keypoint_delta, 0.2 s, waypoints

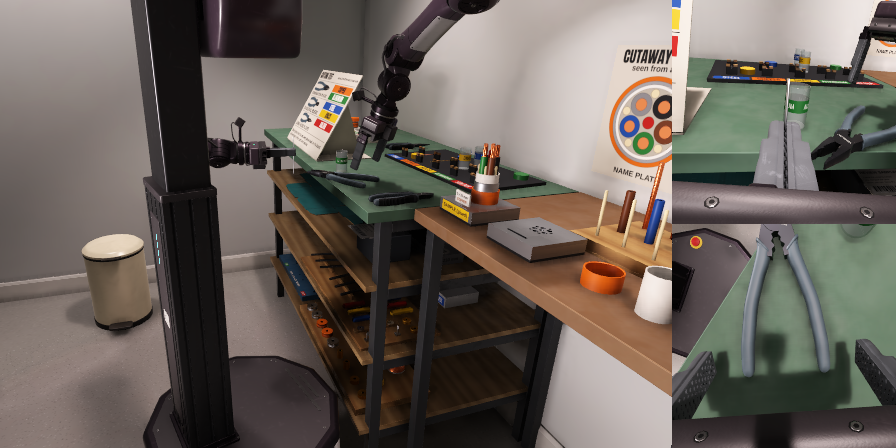R 85 271 1207, -27 95 17, 53 0 85, 110. L -125 279 1337, 98 0 18, 18 -1 -98, 1. Base. Camera 1187, 1 35 94, 100 -2 0

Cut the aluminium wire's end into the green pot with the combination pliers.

R525524481481493514483492513 L525515481499501508500501499 B500500500
